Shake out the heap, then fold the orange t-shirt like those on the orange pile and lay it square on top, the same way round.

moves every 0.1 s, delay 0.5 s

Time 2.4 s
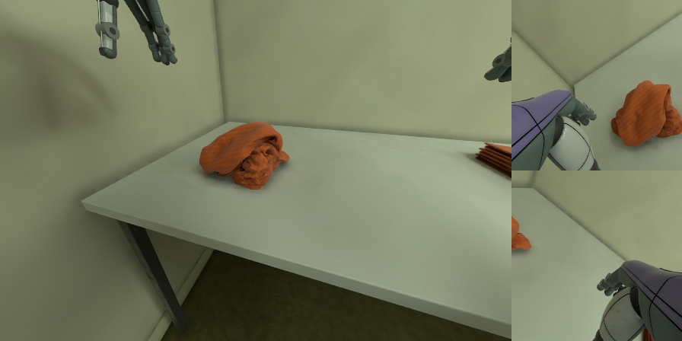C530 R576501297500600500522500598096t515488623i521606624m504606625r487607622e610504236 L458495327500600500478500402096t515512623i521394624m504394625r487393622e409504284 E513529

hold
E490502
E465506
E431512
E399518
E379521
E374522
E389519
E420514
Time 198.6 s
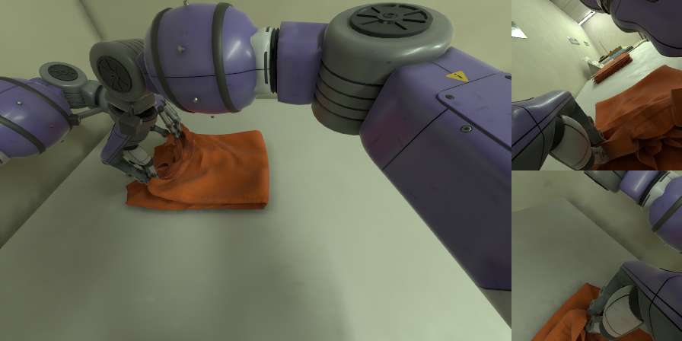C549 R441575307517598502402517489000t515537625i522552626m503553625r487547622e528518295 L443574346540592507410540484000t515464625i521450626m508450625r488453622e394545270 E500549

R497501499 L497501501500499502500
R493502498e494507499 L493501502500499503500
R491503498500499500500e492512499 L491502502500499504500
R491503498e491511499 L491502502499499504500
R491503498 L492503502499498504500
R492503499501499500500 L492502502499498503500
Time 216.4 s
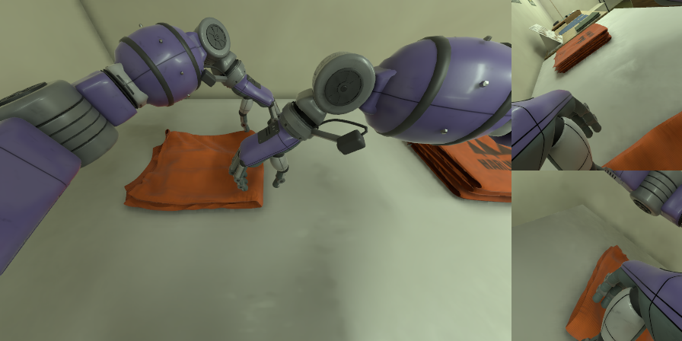C549 R503573302501600500400501496052t515513624i521580625m504581625r487581621e596528282 L503573352500600500400500496052t515487624i521420625m504420625r488419622e435534296 E500549

R503521500500500506500 L501522500500500505500
R502520500500500505500 L500522500500500505500
R501521500500500505500 L500522500500500505500
R501517500e503508496 L500517500
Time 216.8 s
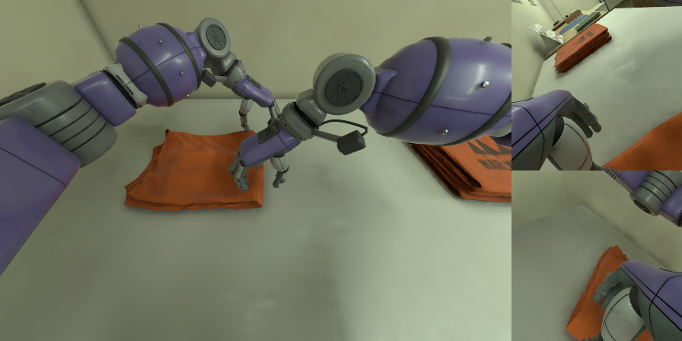C549 R503575302499600500400499497052t515513624i521580625m504581625r487581621e597530281 L503574352499600500400499496052t515487624i521420625m504420625r488419622e436535296 E500549

L500509500
R500502500
hold
hold
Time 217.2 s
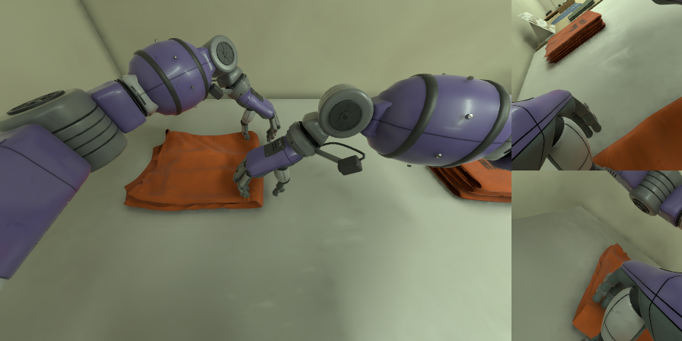C549 R504583302491600500400491497052t515513624i521580625m504581625r487581621e600537278 L502583352492600500400492496052t515487624i521420625m504420625r488419622e438538296 E500549

Ri500500501
hold
R500501500 L501501499500500501500
R499502500 L501502499
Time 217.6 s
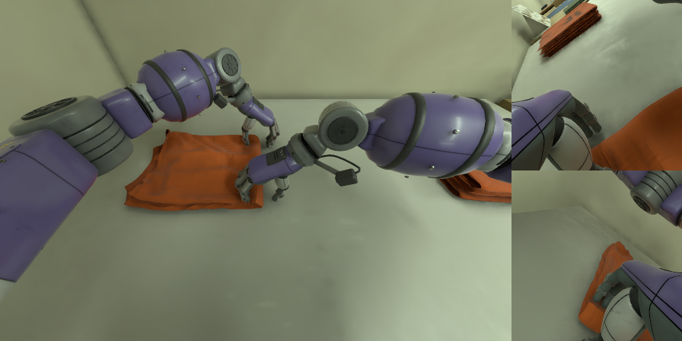C549 R504587302490599500401490497052t515513624i521580625m504581625r487581621e601537278 L502587352490599500401490496052t515487624i521420625m504420625r488419622e439539296 E500549

L501503499
L500503500
R500502500 L499503500
Ri500500499 L499503500t500499500
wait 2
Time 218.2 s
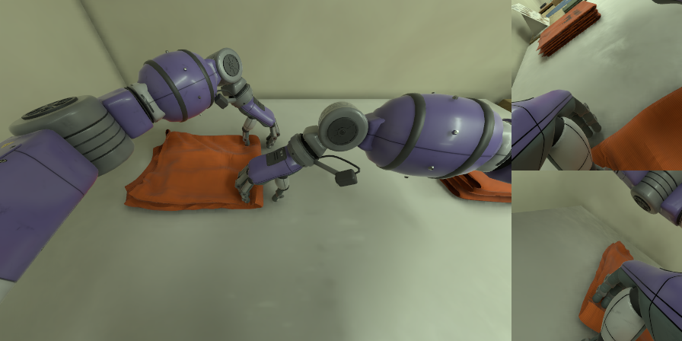C549 R503587302490599500401490497052t515513624i521580626m504581625r487581621e600538278 L502587352489599500401489496052t515487624i521420625m504420625r488419622e439539296 E500549

R500502500m501500500
hold
Li499499500
hold
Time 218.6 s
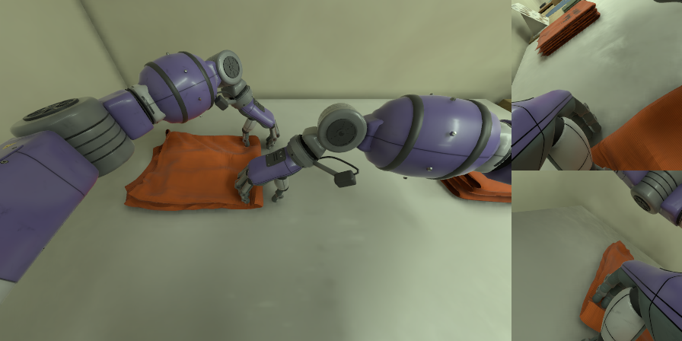C549 R503587302489599500401489497052t515513624i521580625m504580625r487581621e600538278 L502588352489599500401489496052t515487624i521420625m504420625r488419622e439539296 E500549

hold
Ri501500501 Li500499500
Rt500502500i500498501m500498501r500498500 Lt500498500i500501500m500502500r500502500
R499501500t500505500i500495500m500495500r500495500 L499502500t500495500i500505500m500505500r500505500
R497501500i500495500 L498502500r500505500
R497501500500499500500t500505500i500495500m500495500r500495500 L497502501i500505500m500505500r500505500
R497501501t500504500i500495500m500495500r500495500 L496502501t501496500i500505500m500505500r500505500
R497501500t500504500i500495500m500495500r500495500 L496502500t501496500i500505500m500505500r500505500
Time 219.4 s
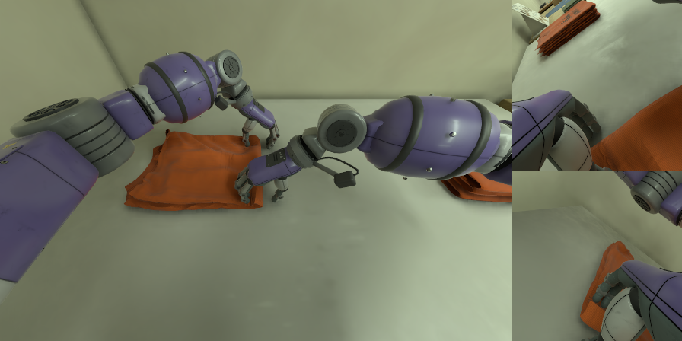C549 R503587302489599500401489497052t515513624i521580625m504580625r487581621e601538278 L502588352489599500401489496052t515487624i521420625m504420625r488419622e439539296 E500549

R497502500t500504500i500494500m500495500r500495500 L496502500t500496500i500505500m500505500r500505500
R497502500t500504500i500495500m500495500r500495500 L496502500t500496500i500505500m500505500r500505500
R497501501t500504500i500494500m500495500r500495500 L496502500t500496500i500505500m500505500r500505500
R497501501t500504500i500494500m500495500r500495500 L496503500t500496500i500505500m500505500r500505500
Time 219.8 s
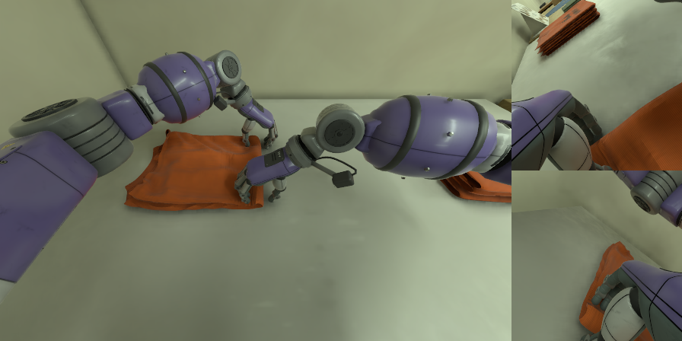C549 R502587302489599500401489496041t515519624i521575626m504575625r487574621e600538279 L501588352489599500401489496042t515483624i521426625m504427625r488426622e438540296 E500549

R497502501t500504500i500494500m500495500r500495500 L496503500t500496500i501505500m500505500r500505500
R497502500t500505500i500494500m500495500r500495500 L496502501t500497500i501505500m500505500r500505500
R497502500t500505500i500493500m500495500r500495500 L496503501t500496500i500505500m500505500r500505500
R497502500t500506500i500493500m500495500r500495500 L496503500i500505500m500505500r500506500
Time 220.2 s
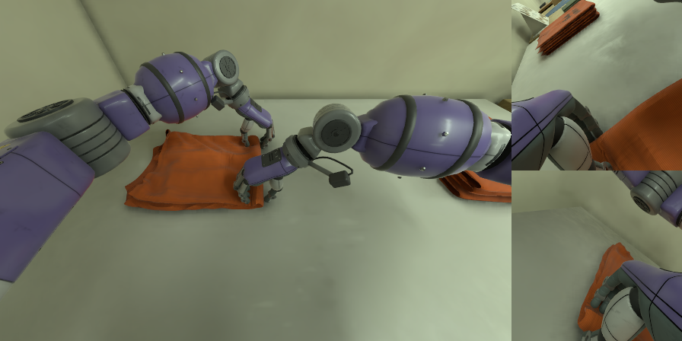C549 R501587302489599500401489496030t515524624i521569626m504569625r487568621e599538280 L500588352489599500401489496031t515478624i521432625m504433625r488432622e437540296 E500549

R497502501t500506500i500492500m500495500r500495500 L496503500t500496501i500506500m500506500r500506500
R497502501t500507499i500491499m500494500r500495500 L496503500i500506500m500506500r500506500
R497503501t500508500i500490499m500494500r500495500 L495503501t500495500i500507499m500506499r500506500
R497503500t500503499i500495498m500494499r500495500 L495503501t500493499i500507499m500507499r500506499
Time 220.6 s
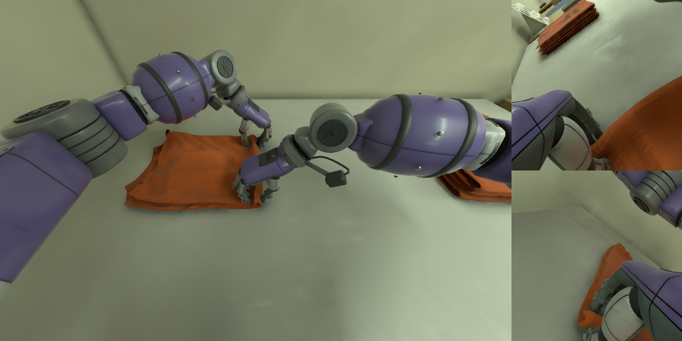C549 R499587302489599500401489496022t515527625i521563626m504564625r487562621e598538280 L499588352489599500401489496021t515474624i521438626m504438626r488438622e436540296 E500549

R497502500m500494499r500495500 L495503501t500492499i500507499m500507499r500506499
Rm500494499r500495500 Lt500498499i500507499r500506499
Rm500495500r500495500 Li499507498m500507499r500505500
Ri500499500m500494500r500495500 Lt501492498i499505498m500503498
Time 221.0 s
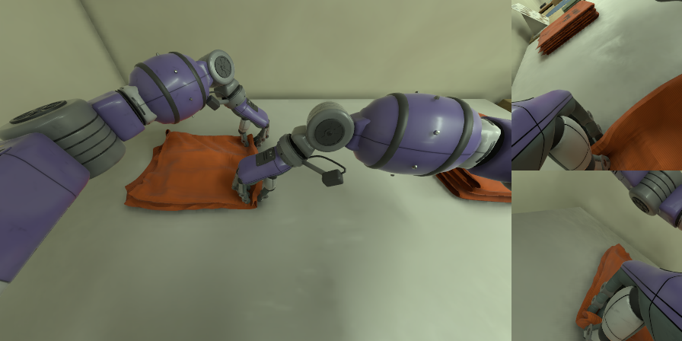C549 R498587302489599500401489496014t515530625i521558627m504559626r487557622e597538281 L498587352489599500401489496014t515471625i521442626m504443626r487444622e435540296 E500549

Rm500494499 Lt502475493i498512495m501506497
Rt501509498i500497499m500497498r500498499 L499503500t504461484i498519491m501509494
Rt502525492i499488495m500493496 Lt506458479i498523488m501511493
Rt504538484i498481491m501489494 Lt506460479i498524487m501513492
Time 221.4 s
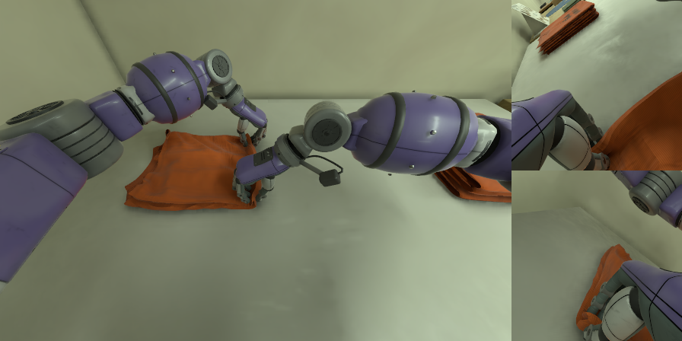C549 R497587302489599500401489496011t515529625i521555625m504553626r487551622e596538282 L497587352489599500401489496008t515471625i522448626m504449626r487451622e434540296 E500549

Rt506542479i498478489m501487493 Lt506460479
Li498525487
Lt506460479i497526487m503514493
Rt505540479i498478489
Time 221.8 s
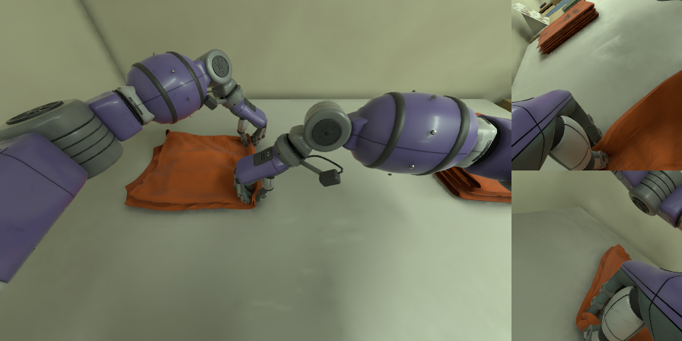C549 R497587302489599500401489496007t515531625i521554625m504551626r487548622e596538282 L497587352489599500401489496003t514466624i521448626m505449626r487452622e434540296 E500549

R500502500i498478489m498486493
Lt506459479
R500500500t505541479i498477489 L499501500m501515492
R500497500499501499500m502486493 L499497501500500499500
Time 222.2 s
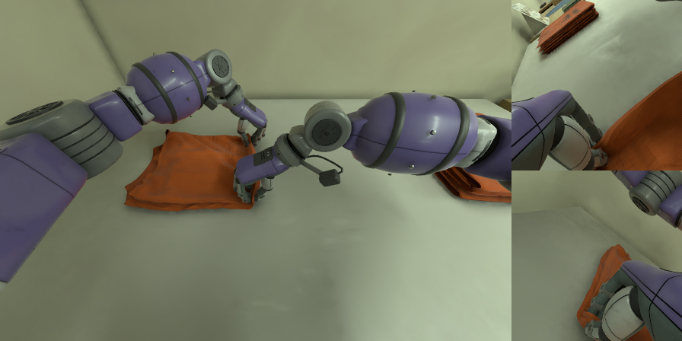C549 R497587302489599500401489496004t515534624i521553625m507551626r487549622e596538282 L497587352489599500401489496002t514465624i521448626m502449626r487452622e434540296 E500549

R500491501m503486493 L499492501i497526487
R499485500500500498500t506542478i497476488m503485492 L498486501500500498500t506458478
R499481500500500497500 L499481501500501497500i497527486
R498480500 L499479501i497527486m502516492
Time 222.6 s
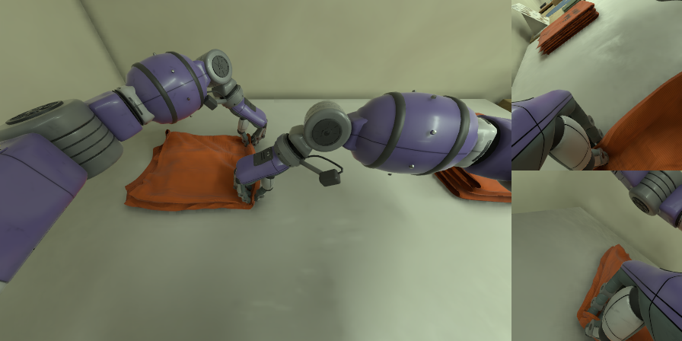C549 R497586302489599500401489496003t515534624i521553625m502551626r487549622e596538282 L497587352489599500401489496002t515465624i521449626m504449626r487452622e434540296 E500549

R499480500500500498500 L499478500500500498500
R499479500500500497500 L500478500500499497500
R499479499500500497500 L499480500500500497500m501516491
R498480500500500497500 L499480500500500497500
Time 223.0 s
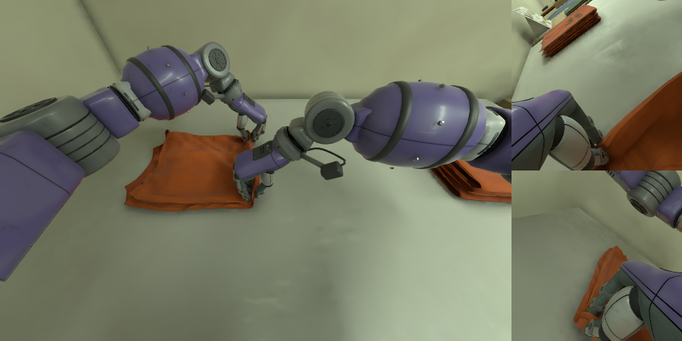C549 R497581302492600499400492496003t515533624i521552626m504551626r487549622e595535283 L496582352492600500400492497001t515465624i521449626m503449626r487452622e433538295 E500549

R498480500500500497500 L499480500500500497500
R498480500500500497500 L499480500500500498500
R499482499 L499481500500500498500
R500486500500500498500 L500485500500500498500
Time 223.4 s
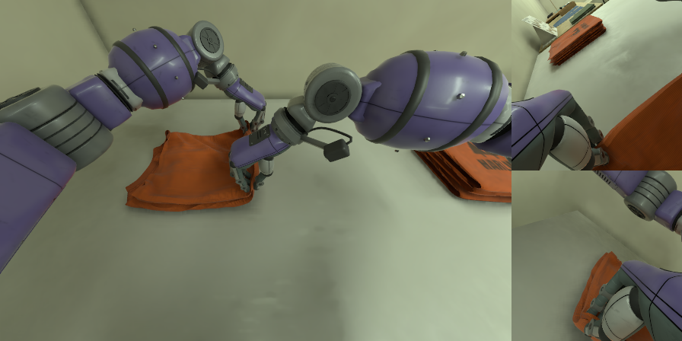C549 R497574302495600499400495496003t515533624i521552626m504551626r487549622e594531284 L496574352495600500400495496001t515465625i521449626m504449627r487452622e433536295 E500549

R500491500 L500491500
hold
R500499500
hold
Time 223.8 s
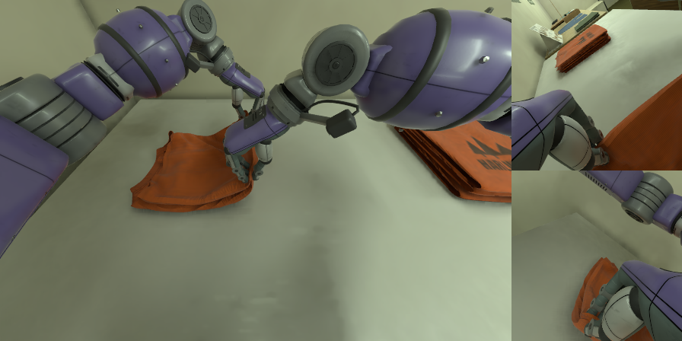C549 R496564302499600499400499496003t515533624i521552626m504550626r487549622e591525285 L496565352499600500400499497001t515465625i521449626m505449627r487452622e432532295 E500549

hold
hold
hold
L501500500
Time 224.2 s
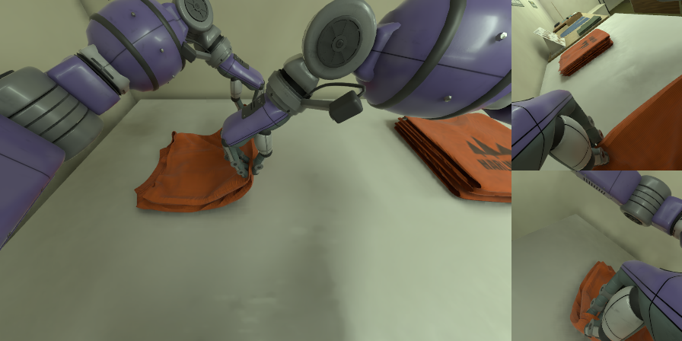C549 R496562302500600499400500496003t515533624i521552626m504550626r487549622e591523286 L496562352500600500400500497001t515465625i521449626m505449627r487452622e432531295 E500549

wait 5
R500498500 L500498500
R500492500e500496499 L500492500e503499500
R500485500501500500500e499493499 L500485500e506497499
R500480500e498491499 L501480500501500500500e508494499
R500479500e498489499 L500478500e509491499
R500478500e498487499 L500478500e509488498
